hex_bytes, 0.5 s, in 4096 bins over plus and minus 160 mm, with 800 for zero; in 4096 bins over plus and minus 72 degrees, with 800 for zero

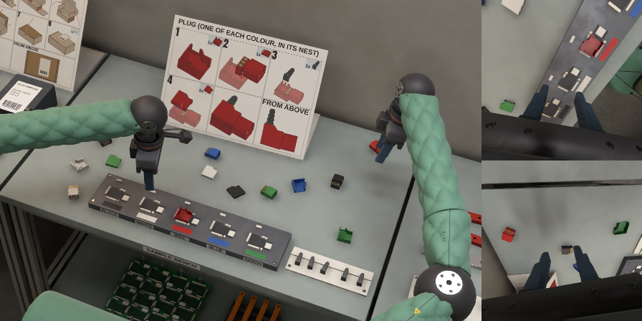R 411 1391 1357, -20 98 3, -17 -1 -99, 40. L -152 1426 1278, 0 100 0, -9 0 -100, 45. Base. Camera 1532, 3 73 69, 100 -5 0

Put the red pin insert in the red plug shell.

857226A9F8E5782B89A2C28950683F8017FF5AE8EB800800800
